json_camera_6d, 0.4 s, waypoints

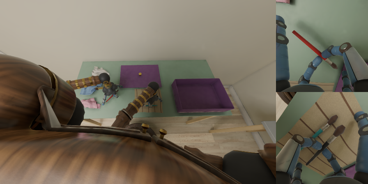R 109 94 905, 0 46 89, -6 -89 45, 8, tips 0 -14 163, 121 0 174, 0 14 163, -121 0 174. L -247 28 925, 0 45 89, -77 -57 29, 5, tips 0 12 162, 132 0 169, 0 -13 162, -121 0 175. Base. Head 17 63. Camera 1679, 0 -45 -89
{"right": {"position": [0.109, 0.094, 0.905], "rotation": [-0.998, 0.052, -0.030, -0.060, -0.889, 0.454], "gripper": 0.008, "thumb": [0.000, -0.014, 0.163], "index": [0.121, 0.000, 0.174], "middle": [0.000, 0.014, 0.163], "ring": [-0.121, 0.000, 0.174]}, "left": {"position": [-0.247, 0.028, 0.925], "rotation": [-0.644, 0.683, -0.345, -0.765, -0.575, 0.290], "gripper": 0.005, "thumb": [0.000, 0.012, 0.162], "index": [0.132, 0.000, 0.169], "middle": [0.000, -0.013, 0.162], "ring": [-0.121, 0.000, 0.175]}, "base": [0.000, 0.000, 0.000], "head": [0.298, 1.100]}

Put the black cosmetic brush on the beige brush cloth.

{"right": {"position": [0.107, 0.103, 0.911], "rotation": [-0.999, 0.037, -0.023, -0.043, -0.890, 0.454], "gripper": 0.000, "thumb": [0.000, -0.011, 0.161], "index": [0.121, 0.000, 0.174], "middle": [0.000, 0.009, 0.160], "ring": [-0.121, 0.000, 0.175]}, "left": {"position": [-0.245, 0.041, 0.920], "rotation": [-0.699, 0.638, -0.323, -0.716, -0.623, 0.317], "gripper": 0.000, "thumb": [0.000, 0.010, 0.160], "index": [0.132, 0.000, 0.169], "middle": [0.000, -0.008, 0.159], "ring": [-0.121, 0.000, 0.175]}, "base": [0.000, 0.000, 0.000], "head": [0.298, 1.100]}
